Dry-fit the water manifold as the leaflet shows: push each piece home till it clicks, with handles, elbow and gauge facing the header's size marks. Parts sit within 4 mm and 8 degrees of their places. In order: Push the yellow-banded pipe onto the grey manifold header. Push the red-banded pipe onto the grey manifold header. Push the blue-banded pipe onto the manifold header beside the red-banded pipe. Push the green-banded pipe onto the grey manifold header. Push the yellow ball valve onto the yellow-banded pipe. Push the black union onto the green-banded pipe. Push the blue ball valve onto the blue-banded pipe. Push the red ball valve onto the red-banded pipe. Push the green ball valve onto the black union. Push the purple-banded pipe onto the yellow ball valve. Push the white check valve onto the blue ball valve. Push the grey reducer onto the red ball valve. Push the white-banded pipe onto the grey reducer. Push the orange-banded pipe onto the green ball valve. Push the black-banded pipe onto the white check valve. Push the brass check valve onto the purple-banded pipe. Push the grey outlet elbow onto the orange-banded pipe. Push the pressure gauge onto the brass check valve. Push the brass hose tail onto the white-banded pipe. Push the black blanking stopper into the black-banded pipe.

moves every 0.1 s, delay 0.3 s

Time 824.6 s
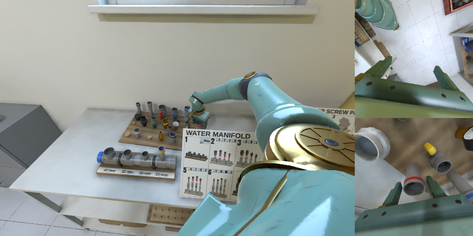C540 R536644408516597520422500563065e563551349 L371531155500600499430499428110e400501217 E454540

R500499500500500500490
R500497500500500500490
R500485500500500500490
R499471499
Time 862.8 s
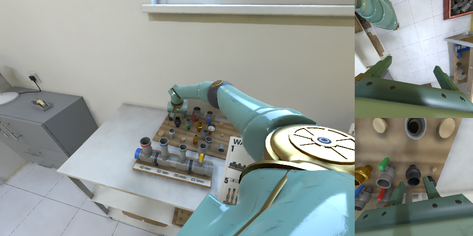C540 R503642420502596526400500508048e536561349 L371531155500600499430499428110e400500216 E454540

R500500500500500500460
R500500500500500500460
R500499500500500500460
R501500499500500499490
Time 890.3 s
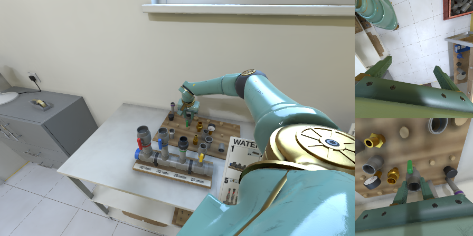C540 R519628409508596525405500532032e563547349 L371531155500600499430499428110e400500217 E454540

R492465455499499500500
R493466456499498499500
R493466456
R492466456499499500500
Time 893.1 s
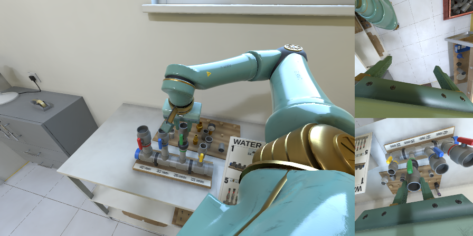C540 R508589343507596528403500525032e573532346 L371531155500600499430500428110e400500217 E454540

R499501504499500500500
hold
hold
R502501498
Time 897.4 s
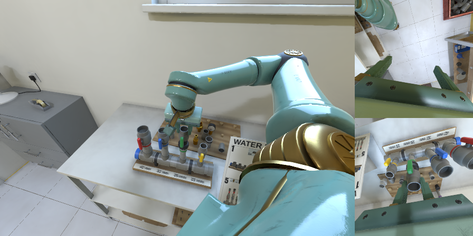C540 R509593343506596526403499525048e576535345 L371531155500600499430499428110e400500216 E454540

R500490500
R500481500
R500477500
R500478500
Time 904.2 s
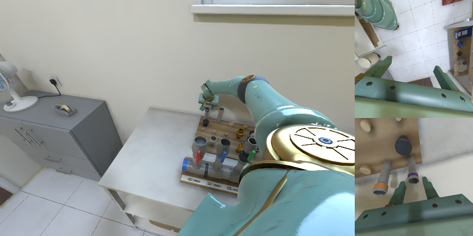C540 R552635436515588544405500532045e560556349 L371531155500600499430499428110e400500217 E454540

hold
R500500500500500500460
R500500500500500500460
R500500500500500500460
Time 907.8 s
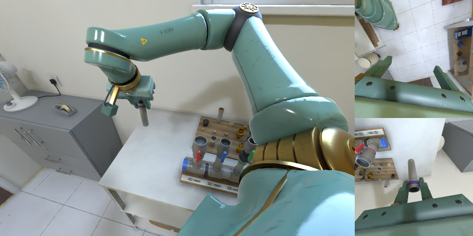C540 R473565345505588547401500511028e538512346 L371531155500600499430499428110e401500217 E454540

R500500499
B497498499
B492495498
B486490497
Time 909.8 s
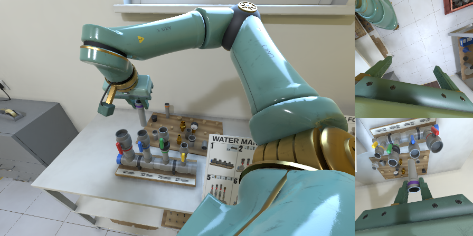C540 R473565345505588546401500510028e537512346 L371531155500600499430499428110e400500217 E454540

B471480493
B476483494
B481487495
B487492497
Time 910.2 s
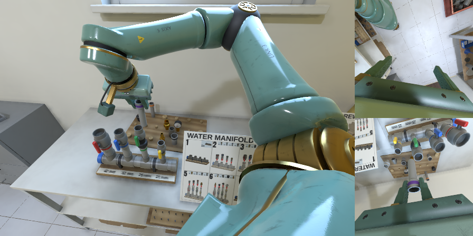C540 R473565345505588547401500510028e537512346 L371531155500600499430499428110e400500217 E454540

B493496498
hold
hold
hold
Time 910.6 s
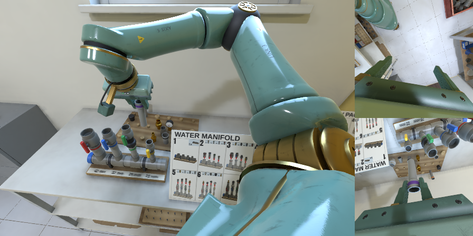C540 R473565345504588546401500510028e537512346 L371531155500600499430499428110e400500217 E454540

hold
hold
hold
hold
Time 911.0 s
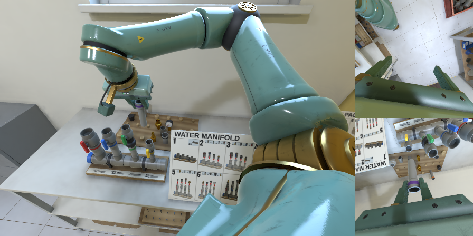C540 R473565345505588546401500510028e537512346 L371531155500600499430499428110e400500216 E454540

hold
hold
R501510500
R502521500
R503530500
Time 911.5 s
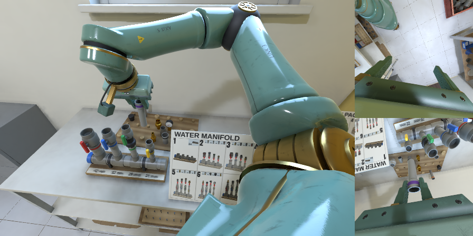C540 R473565345505588546401500510028e537512346 L371531155500600499430499428110e400500217 E454540

R503532501
R502525500
R501514500501500500500
R501506499
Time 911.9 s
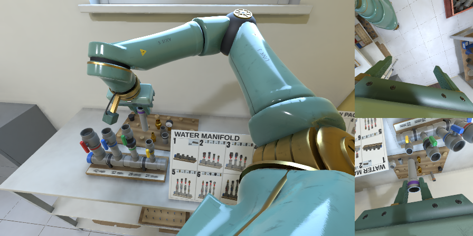C540 R473575345505588547401500511028e537518348 L371531155500600499430499428110e400500216 E454540

hold
hold
R500499500
R500501500
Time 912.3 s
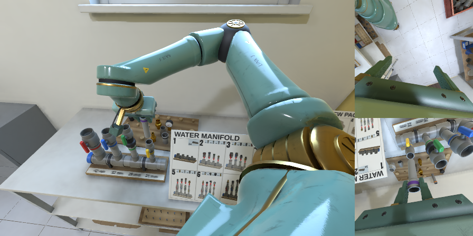C540 R474580345505588547401500511028e536520348 L371531155500600499430499428110e400500217 E454540

R500509500499500500500
R500518500
R500520501
R500517500
R500514499
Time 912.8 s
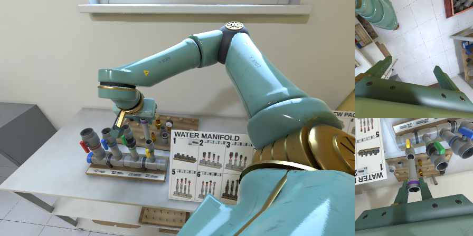C540 R474584346505588547401500511028e535522349 L371531155500600499430499428110e400500217 E454540

R501514499
R501515499
R500514500
R500508500
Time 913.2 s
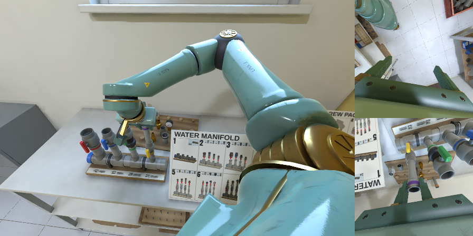C540 R473591346505588547401500511028e534526350 L371531155500600499430499428110e400500217 E454540

hold
R500507500
hold
R500506499
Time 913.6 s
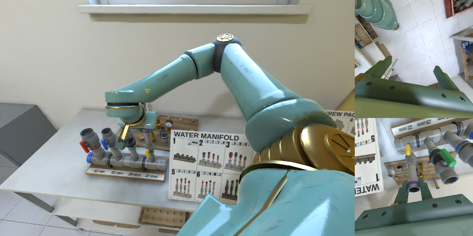C540 R473594346505588547401500511028e533527350 L371531155500600499430499428110e400500217 E454540

R500502500
R500498500
hold
R500497499
hold
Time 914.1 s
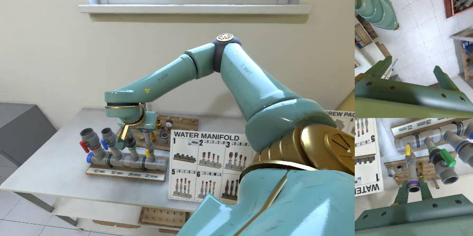C540 R473593346505588547401500511028e534527350 L371531155500600499430499428110e400500217 E454540

hold
R500497499500499499517
hold
hold
R501500499
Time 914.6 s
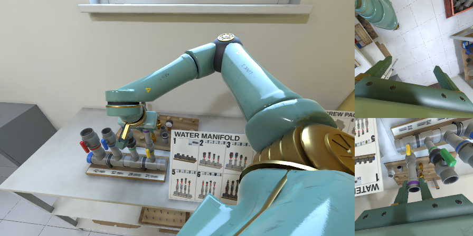C540 R474593346505588547401500511033e534527350 L371531155500600499430499428110e400500216 E454540

R501498500
R501486500499501500500
R503473502499502500510
R512475508499508501500
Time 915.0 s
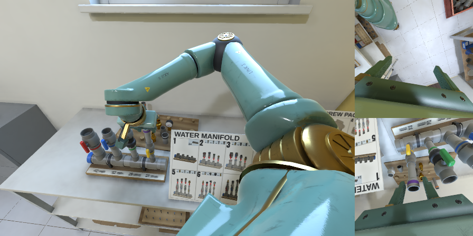C540 R474592346505588547401501510045e534526350 L371531155500600499430499428110e400500216 E454540

R523485515498515502500
R529496520497518503500e530507503
R530502521497519502500
R529506520497519502500
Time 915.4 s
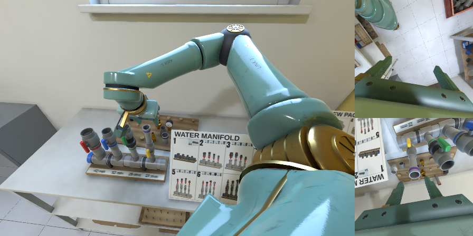C540 R479584349509589544402499522055e540522349 L371531155500600499430500428110e400500217 E454540

R528508519497519502500
R529512519497519502500
R529516520497519502500
R529523520497519503500
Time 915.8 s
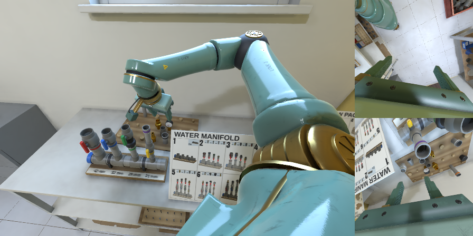C540 R491586358517592535412498548055e553527350 L371531155500600499430500428110e400500217 E454540

R529530519497519503500
R529533519497519502500
R528535518497518502500
R525542516497517502500
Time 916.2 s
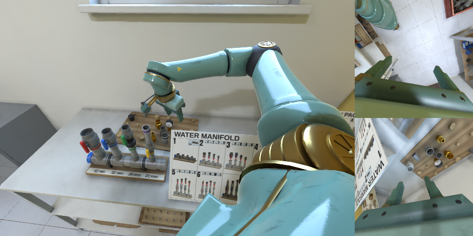C540 R503596366522594525430497571055e563534349 L371531155500600499430500428110e400500217 E454540

R521547514498514502500
R518551512499512502500
R516551510499510502500
R513545508499508502500
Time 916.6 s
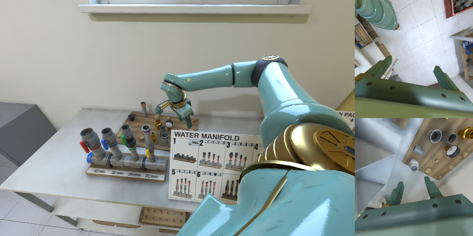C540 R514613374524596515450500586055e568542348 L371531155500600499430499428110e400500217 E454540

R509535506499506502500
R504520503
R501506500
R500500499500500500500
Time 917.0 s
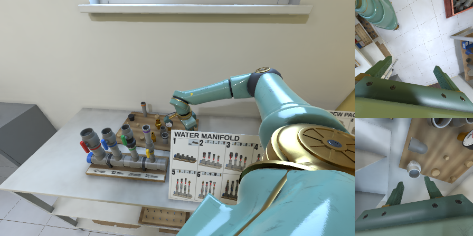C540 R520633378524597509461501592055e567549348 L371531155500600499430499428110e400500216 E454540

hold
hold
R501511501501500500500
R503522501
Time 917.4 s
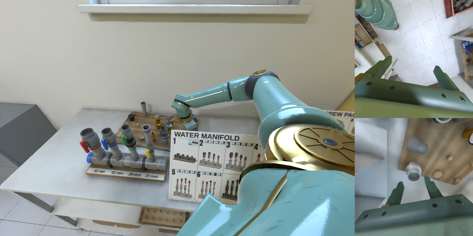C540 R520634378524597509462501593055e567550348 L371531155500600499430499428110e400500217 E454540

R503523500
R501517500
R500509500
R500503500
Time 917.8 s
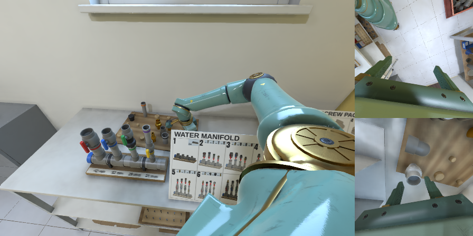C540 R521641378524597510462500593055e565552348 L371531155500600499430499428110e400500217 E454540

hold
R500500499500500500460
R500499499500500500460
R500499500500500500460
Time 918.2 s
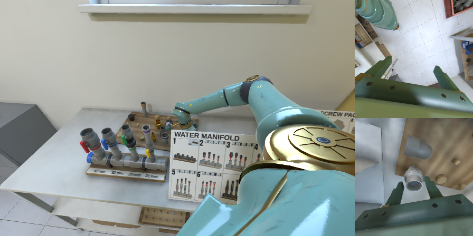C540 R521644379524597510462500593055e564554348 L371531155500600499430499428110e400500217 E454540

hold
R501497499
R500485499
R499471499500499500500
R493457497500496500500
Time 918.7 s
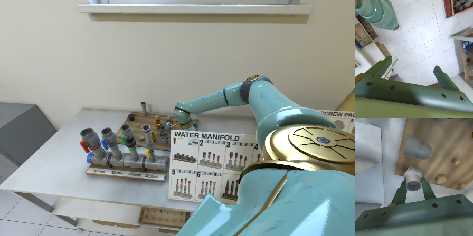C540 R521644379524597510462500593036e565554348 L371531155500600499430499428110e400500217 E454540

R485450495500492500500
R478449494500489500500
R472451492500486499500
R469452491500484499500
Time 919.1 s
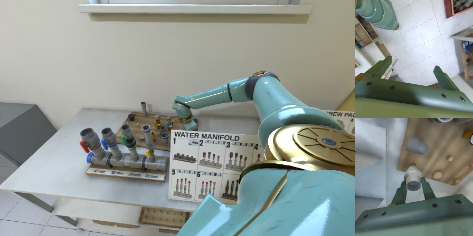C540 R519630378523597511458499591036e568547348 L371531155500600499430499428110e400500217 E454540

R468454490499484500500
R465460489499483500500
R464468489500482500500e474481505
R462471488500481500500
